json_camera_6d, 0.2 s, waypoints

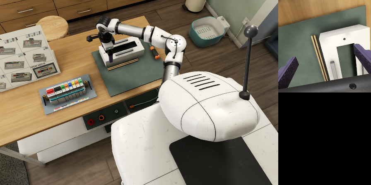R -186 -232 1192, -8 44 89, -41 -83 38, 110. Base. Camera 1118, 8 -44 -89
{"arm": {"position": [-0.186, -0.232, 1.192], "rotation": [-0.908, 0.339, -0.247, -0.412, -0.830, 0.375], "gripper": 0.110}, "base": [0.000, 0.000, 0.000]}

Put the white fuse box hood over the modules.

{"arm": {"position": [-0.146, -0.273, 1.214], "rotation": [-0.908, 0.340, -0.243, -0.411, -0.831, 0.374], "gripper": 0.110}, "base": [0.000, 0.000, 0.000]}
